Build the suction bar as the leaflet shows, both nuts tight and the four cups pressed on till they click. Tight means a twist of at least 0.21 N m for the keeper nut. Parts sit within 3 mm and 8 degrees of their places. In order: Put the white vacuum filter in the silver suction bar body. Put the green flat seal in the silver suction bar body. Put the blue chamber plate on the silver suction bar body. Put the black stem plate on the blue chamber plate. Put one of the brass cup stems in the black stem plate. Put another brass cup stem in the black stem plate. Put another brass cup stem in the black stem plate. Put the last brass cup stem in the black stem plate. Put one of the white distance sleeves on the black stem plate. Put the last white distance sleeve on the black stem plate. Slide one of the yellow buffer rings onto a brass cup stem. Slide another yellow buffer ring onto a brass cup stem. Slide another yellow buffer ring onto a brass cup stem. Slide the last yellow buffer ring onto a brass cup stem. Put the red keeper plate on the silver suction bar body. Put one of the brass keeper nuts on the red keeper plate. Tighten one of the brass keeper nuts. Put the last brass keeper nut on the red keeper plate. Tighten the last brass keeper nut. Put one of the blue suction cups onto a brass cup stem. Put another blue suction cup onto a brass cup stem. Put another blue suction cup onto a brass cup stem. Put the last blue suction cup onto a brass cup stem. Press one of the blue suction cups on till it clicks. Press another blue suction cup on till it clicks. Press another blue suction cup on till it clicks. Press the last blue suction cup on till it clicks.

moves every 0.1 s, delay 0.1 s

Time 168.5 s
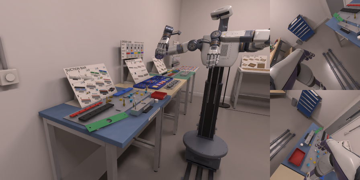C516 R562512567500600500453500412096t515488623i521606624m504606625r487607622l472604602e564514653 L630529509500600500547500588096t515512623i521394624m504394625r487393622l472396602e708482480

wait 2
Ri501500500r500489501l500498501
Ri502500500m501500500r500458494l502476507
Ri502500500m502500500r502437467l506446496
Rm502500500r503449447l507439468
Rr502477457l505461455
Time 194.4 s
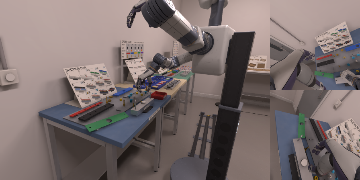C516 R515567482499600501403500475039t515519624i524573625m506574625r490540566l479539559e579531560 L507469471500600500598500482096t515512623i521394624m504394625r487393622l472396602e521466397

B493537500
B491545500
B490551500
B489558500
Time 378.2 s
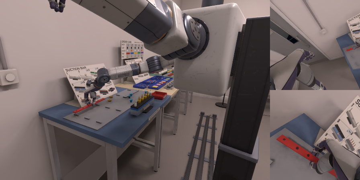C516 R431588471499600501412499547017t515531624i524562625m507562625r490541557l478541551e531525478 L455470376500600500598500482096t515512623i521394624m504394625r487393622l472396602e470466302

R552486505r499502499e538500548
R556485506e541501545
R556485506499500499500e541499539
R555485507e540497534
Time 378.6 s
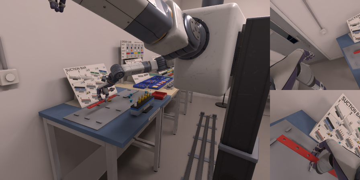C516 R451582474499600501412498547017t515531624i524562625m507562625r490543556l478542551e546526499 L455470376500600500598500482096t515512623i521394624m504394625r487393622l472396602e470466302

R556485507e542496531
R555485506e541495527
R555485506e542493525
R555485506
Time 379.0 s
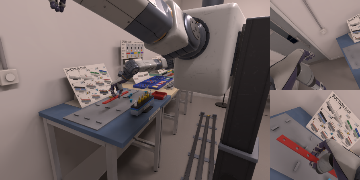C516 R473576477499600501412499547017t515531624i524562625m507562625r490543556l478542551e562525512 L455469376500600500598500482096t515512623i521394624m504394625r487393622l472396602e470466302

R556485506
R556485506
R556485507
R555485507
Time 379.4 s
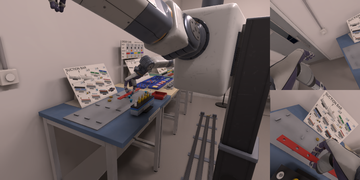C516 R496569479499600500412499547017t515531624i524562625m507562625r490543556l478542551e580522520 L455470376500600500598500482096t515512623i521394624m504394625r487393622l472396602e470466302

R552487506e547485509
R540499504
R524512503
R510514501
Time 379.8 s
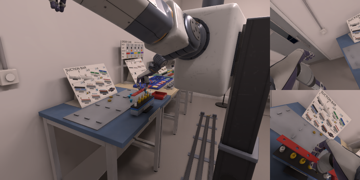C516 R514567482499600500412499547017t515531624i524562625m507562625r490543556l478542551e599517525 L455469376500600500598500482096t515512623i521394624m504394625r487393622l472396602e470466302

hold
R499501500500500499500
hold
hold
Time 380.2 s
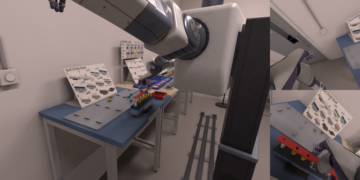C516 R516569482500600500412500547017t515531624i524562625m507562625r490543556l478542551e602518524 L455470376500600500598500482096t515512623i521394624m504394625r487393622l472396602e470466302

R500501503
R499503504500500501500
hold
R499501501
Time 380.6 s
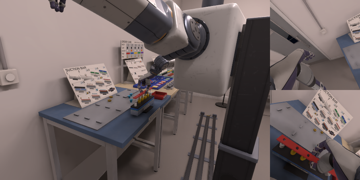C516 R515570483500600500412499547017t515531624i524562625m507562625r490543556l478542551e603518524 L455470376500600500598500482096t515512623i521394624m504394625r487393622l472396602e470466302

hold
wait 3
R500501500
R500502500499500501500
R500504500t503520493m499490496
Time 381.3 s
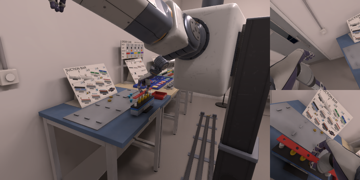C516 R515570483499600500412499547017t515531624i524562625m507562625r490543556l478542551e603518524 L455470376500600500598500482096t515512623i521394624m504394625r487393622l472396602e470466302

R500505500
R500506500
R500506500
R500506500
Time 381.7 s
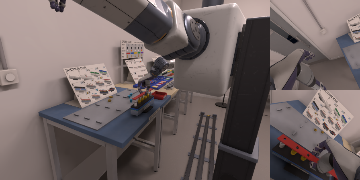C516 R515572483499600499412499547017t516531624i524563625m507562625r490543556l478542551e604519524 L455469376500600500598500482096t515512623i521394624m504394625r487393622l472396602e470466302

R500506500
R500506500
R500506500
R500506500
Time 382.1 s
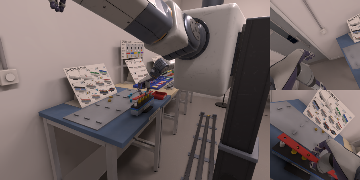C516 R515575483499600499412499547017t516531624i524563625m507562625r490543556l478542551e604521524 L455470376500600500598500482096t515512623i521394624m504394625r487393622l472396602e470466302

R500507500
R500500500
R500499500
hold
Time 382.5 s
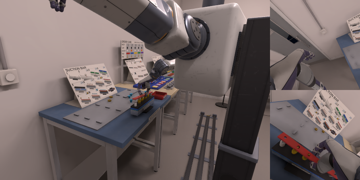C516 R515575483498600499412499547016t516531624i524562625m507562625r490543556l478542551e604521523 L455469375500600500598500482096t515512623i521394624m504394625r487393622l472396602e470466302

hold
hold
hold
hold
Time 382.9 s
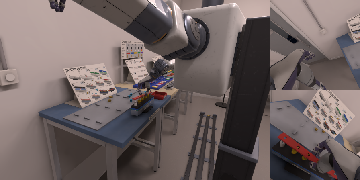C516 R515575483499600499412499547017t516531624i524562625m507562625r490543556l478542551e604521523 L455470376500600500598500482096t515512623i521394624m504394625r487393622l472396602e470466302

R500497500502500500500
R500494499505499499500
R500492499506499499500
R500492499506499499500
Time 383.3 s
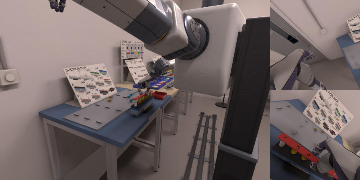C516 R515574483499600502412498547017t516531624i524563625m507562625r490543556l478542551e603521523 L455469376500600500598500482096t515512623i521394624m504394625r487393622l472396602e470466302

hold
R500498499t501519494
hold
hold
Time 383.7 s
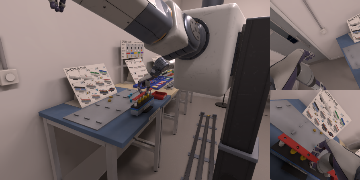C516 R515572483499600507411496546017t516531624i524563625m507562625r490543556l478542551e601521524 L455470376500600500598500482096t515512623i521394624m504394625r487393622l472396602e470466302

R500501500
R501503500497499501500
R501505500496498502500
R501506501
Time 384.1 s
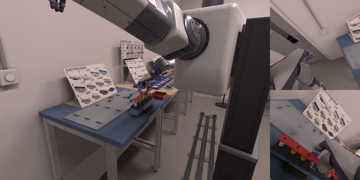C516 R515573483499600506411496545017t516530624i524562625m507562625r490543556l478542551e601521523 L455470376500600500598500482096t515512623i521394624m504394625r487393622l472396602e470466302

R500506501
R500506500
R499506500
R500506500
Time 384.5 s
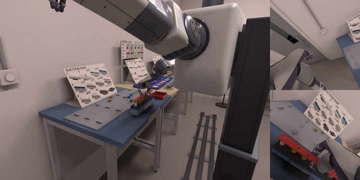C516 R515575483498600504410496544017t516530624i524562625m506562625r490543556l478542551e604522523 L455469376500600500598500482096t515512623i521394624m504394625r487393622l472396602e470466302

R500505500
R501503500
R500501500
hold
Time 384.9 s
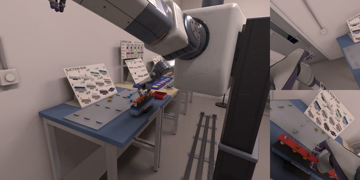C516 R515577483498600504410496544017t516530624i524562625m506562625r490543556l478542551e604523523 L455469376500600500598500482096t515512623i521394624m504394625r487393622l472396602e470466302

R499500500
R500500500
R500501499
R500501500
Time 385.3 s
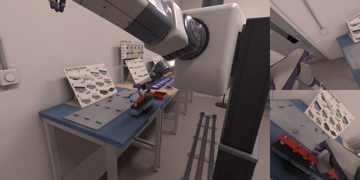C516 R515577483498600504410496544017t516530624i524562625m506562625r490543556l478542551e604523523 L455470376500600500598500482096t515512623i521394624m504394625r487393622l472396602e470466302

R500501500
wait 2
Rt500510497i499495498m500495498
Rt501500500i500499500m500499500
Rt500498500i500502500m500502500
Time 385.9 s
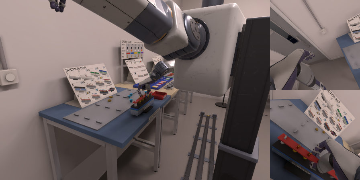C516 R515578483498600504410496544017t516530624i524563625m507562625r490543556l478542551e604523523 L455470376500600500598500482096t515512623i521394624m504394625r487393622l472396602e470466302

Rt500496500i500504500m500504500
Rt500493500i500508500m500509500r500499502l500499501
Rt499494500r501496503l501497503
Rm500505500r500499505l500499504
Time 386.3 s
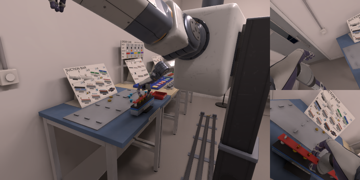C516 R515578483498600504410496544030t516524624i524569625m507569625r490542557l478541551e604523523 L455470376500600500598500482096t515512623i521394624m504394625r487393622l472396602e470466302

Rt499499500r500499504l500499503
Rr500501505l501500506
Rr500499505
hold
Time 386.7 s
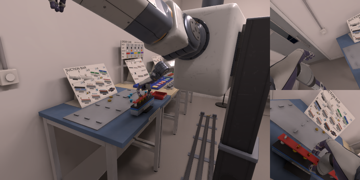C516 R515578483498600504410496544035t515522624i524571625m507572625r490541563l479539557e604523523 L455470376500600500598500482096t515512623i521394624m504394625r487393622l472396602e470466302

Rr500500502l500500501
Rr500500501
R500498500
R500488500
R497477502t500497500i500503500m500503500
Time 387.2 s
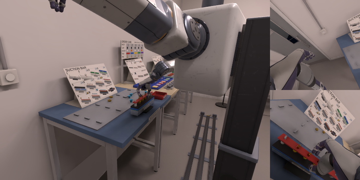C516 R515577483498600504410496544034t515522624i524571625m507572625r490540566l479539559e604523523 L455470376500600500598500482096t515512623i521394624m504394625r487393622l472396602e470466302

R485474507500498500500e489485505
R470481513499496499500e480486505
R457495519499495499500e474493502
R451510522499494499500e470501498
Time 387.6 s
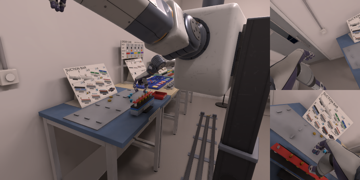C516 R507569486498600503409497541040t515519624i524574625m507574625r490540566l479539559e600518524 L455469376500600500598500482096t515512623i521394624m504394625r487393622l472396602e470466302

R449517523499494500500e470504496
R450519523499494500500e468504495
R450519523499494500500
R449519523500494500500
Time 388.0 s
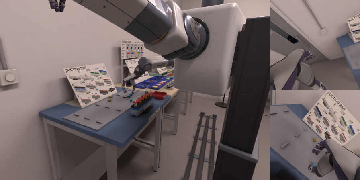C516 R487575495499600501406499534040t515519624i524574625m507575625r490540566l479539559e587519523 L455470376500600500598500482096t515512623i521394624m504394625r487393622l472396602e470466302

R449518523500494501500
R448519523500493501500
R450519523499493500500
R451519522499494500500e456502479
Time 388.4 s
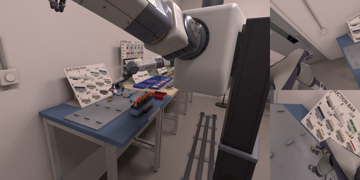C516 R466582504500600500403500525040t515519624i524574625m507575625r490540566l479539559e572521518 L455470376500600500598500482096t515512623i521394624m504394625r487393622l472396602e470466302

R462518517500496501500e463501481
R474517512501497501500e474504483
R487512507
hold
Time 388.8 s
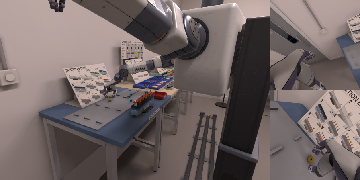C516 R452589510500600500402500519040t515519624i524574625m507575625r490540566l479539559e557522510 L455470376500600500598500482096t515512623i521394624m504394625r487393622l472396602e470466302

hold
hold
hold
R500506500
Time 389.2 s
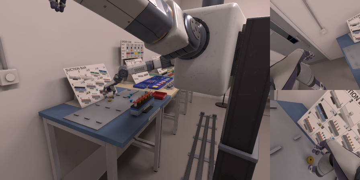C516 R452590510500600500402500519040t515519624i524574625m507575625r490540566l479539559e556522509 L455469376500600500598500482096t515512623i521394624m504394625r487393622l472396602e470466302

R500511500
R500515500
R500513500
R500508500
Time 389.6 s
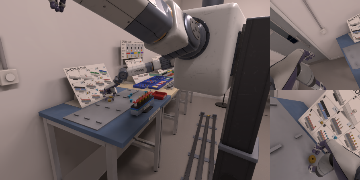C516 R452594510500600500402500519040t515519624i524574625m507575625r490540566l479539559e556524508 L455470376500600500598500482096t515512623i521394624m504394625r487393622l472396602e470466302

hold
hold
Rt500506500i500495500m500495500
hold
Ri500495500m500495500
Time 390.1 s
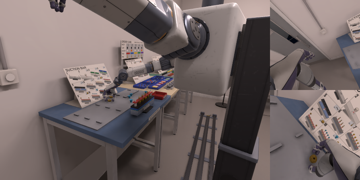C516 R452595510500600500402500519038t515520624i524573625m507574625r490540566l479539559e555525507 L455470376500600500598500482096t515512623i521394624m504394625r487393622l472396602e470466302

Rt500504500i500495500m500495500
Rt500504500i500495500m500495500
Rt500504500i500495500m500495500
Rt500504500i500495500m500495500
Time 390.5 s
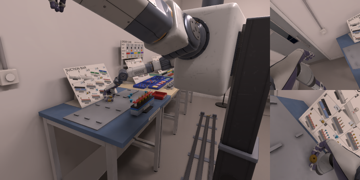C516 R452595510500600500402500519025t515526624i524566625m507567625r490540566l479539559e555525507 L455470376500600500598500482096t515512623i521394624m504394625r487393622l472396602e470466302

Rt500499500i500494500m499500500
Rt500501500i500499500m500499500
Rt501507498i499498499m500497499r500500499
Rt501514497i499496498m500494498r500500497l500500497
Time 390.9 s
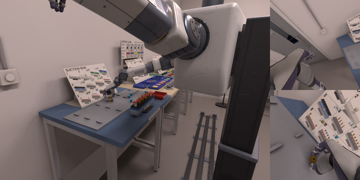C516 R452595510500600500402500519022t515526625i524562626m506565626r490540566l479539559e555525507 L455470376500600500598500482096t515512623i521394624m504394625r487393622l472396602e470466302

Rt501512497l501500497
Rr500500497
Rr500500497l501501498
Ri499495499l500500498
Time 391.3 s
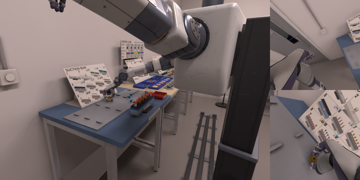C516 R452595510500600500402500519020t515529624i524563625m506564626r490540562l479540556e555525507 L455470376500600500598500482096t515512623i521394624m504394625r487393622l472396602e470466302

Rm500494498r500500497l500500498
Rt501511497r500500497l500500498
Ri499494498l500501498
R501495498m499493497r500501498l500501498
R504484496500499500500t501512497l500501498
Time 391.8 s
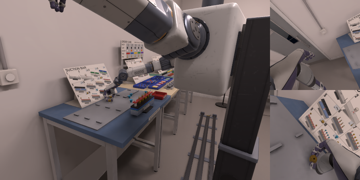C516 R452595510500600500402500519019t515529624i524563626m507564626r490540559l479540553e555525507 L455470376500600500598500482096t515512623i521394624m504394625r487393622l472396602e470466302

R512476487500497500500r500501499
R525476474500494500500
R534480463499491500500m500494498r499501499l500501499e531490521
R538481458499490500500t501514496i499494498m500493498
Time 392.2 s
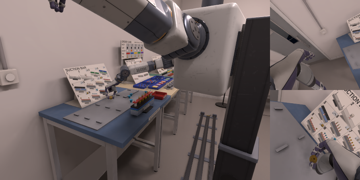C516 R457588505499600500401499515019t515529624i524562625m506564625r490541557l478541551e561523512 L455470376500600500598500482096t515512623i521394624m504394625r487393622l472396602e470466302

R538482458500490499500t501515496r500501499
R537482458500490499500r500502499
R537481458499489500500
R538481458499489500500
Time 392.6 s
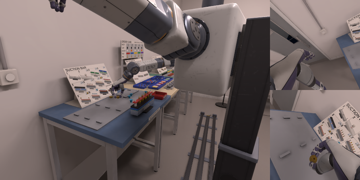C516 R472580489499600501400499501019t515529624i524562625m506564626r490542556l478542551e573520519 L455469376500600500598500482096t515512623i521394624m504394625r487393622l472396602e470466302

R539482458500490499500e518492508
R538482458500490499500
R537481458499490499500
R536482459499490499500
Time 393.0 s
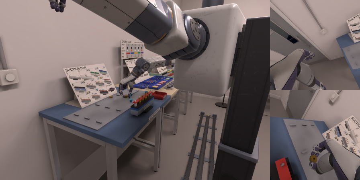C516 R488573472499600501401499487019t515529624i524562625m506564626r490543556l478542551e581517522 L455470376500600500598500482096t515512623i521394624m504394625r487393622l472396602e470466302

R532488465500491500500
R524498474500493500500
R514505485
R505505494
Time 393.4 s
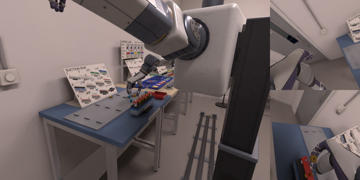C516 R501568458498600500403498475019t515529624i524562625m506564626r490543556l478542551e585517523 L455469376500600500598500482096t515512623i521394624m504394625r487393622l472396602e470466302

hold
hold
hold
R500502499501499500500
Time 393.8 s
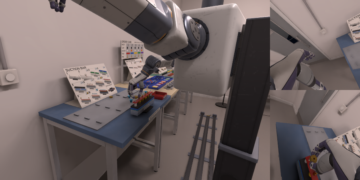C516 R502569457499600500403499475019t515529624i524562625m506564626r490543556l478542551e585519523 L455470376500600500598500482096t515512623i521394624m504394625r487393622l472396602e470466302

R499504499503499501500
R499507499t500514496m500492496e497501499
R499507499
R499507500
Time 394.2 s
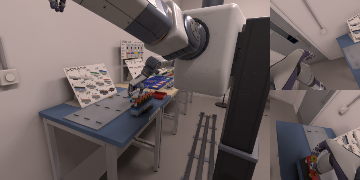C516 R502571457498600503403499474019t515529624i524562625m506564625r490543556l478542551e584519522 L455469376500600500598500482096t515512623i521394624m504394625r487393622l472396602e470466302

R500507500
R500504500
hold
hold
